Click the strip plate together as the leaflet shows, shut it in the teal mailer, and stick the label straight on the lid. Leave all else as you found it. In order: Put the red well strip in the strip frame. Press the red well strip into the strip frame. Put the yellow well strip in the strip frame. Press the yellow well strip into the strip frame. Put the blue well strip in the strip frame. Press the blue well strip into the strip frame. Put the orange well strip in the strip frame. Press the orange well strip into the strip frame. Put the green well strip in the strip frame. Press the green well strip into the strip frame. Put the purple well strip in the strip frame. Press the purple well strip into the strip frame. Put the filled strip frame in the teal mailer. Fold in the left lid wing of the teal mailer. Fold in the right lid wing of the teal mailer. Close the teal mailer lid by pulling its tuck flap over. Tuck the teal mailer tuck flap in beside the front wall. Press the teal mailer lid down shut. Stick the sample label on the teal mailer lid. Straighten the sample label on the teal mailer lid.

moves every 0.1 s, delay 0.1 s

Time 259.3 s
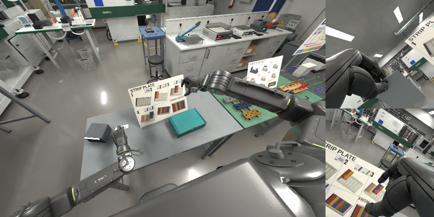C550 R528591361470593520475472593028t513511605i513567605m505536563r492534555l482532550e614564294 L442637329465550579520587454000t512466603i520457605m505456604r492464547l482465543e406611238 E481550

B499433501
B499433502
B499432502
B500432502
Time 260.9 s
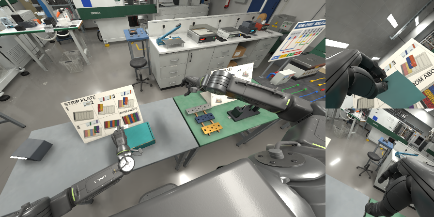C551 R527591361470593520475472593028t513511605i513567605m505536563r492534555l482532550e612564294 L442637329465550579520587454000t512466603i520457605m505456604r492464547l482465543e405611238 E481550

B500484500
B500490500
hold
hold
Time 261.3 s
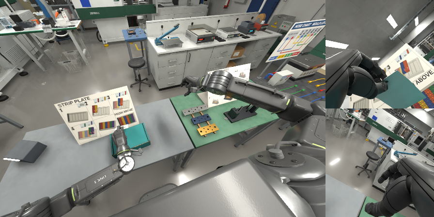C551 R527591361470593520475472593028t513511605i513567605m505536563r492534555l482532550e612564294 L441637329465550579520587454000t512466603i520457605m505456604r492464547l482465543e404611238 E481550

hold
hold
hold
R492503497500496498500t500501500i500499500 L509500500500501500500t501495499i498504499e506505498
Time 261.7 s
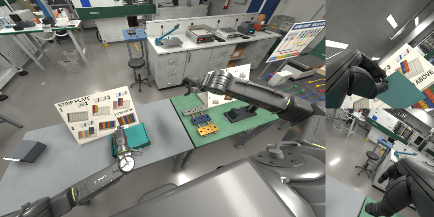C550 R528591361470593520474472592028t513511605i513567605m505536563r492534555l482532550e614564294 L442637329465550579520587454000t512466603i520457605m505456604r492464547l482465543e406611238 E481550

R481506495501491497500t500505500i500495500 L514500501500502500500e511509496
R468510493502484494500 L513500501e512509496
R459514491502480493500t500505500i500495500 L508500500
R453516490502477491500 Lt501494498i500505498m500504499
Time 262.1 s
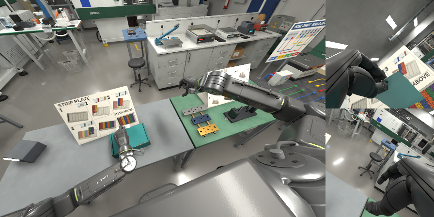C551 R524593361471594519467472590023t513515605i513564605m505536563r492534555l482532550e611567296 L445637330466550580520587454000t512466604i519457605m505456604r492464547l482465543e408613238 E481550

R450517490502476491500t500507499i500493499m500500498r500500499l500501498
R449517489502475491500t500501500i500499500m500501500r500499500l500501500
R449517489502475491500t500505499i500495499m500500499r500500499l500500499
R450517489503475491500t500498500i500502500m500500501r500500501l501500501
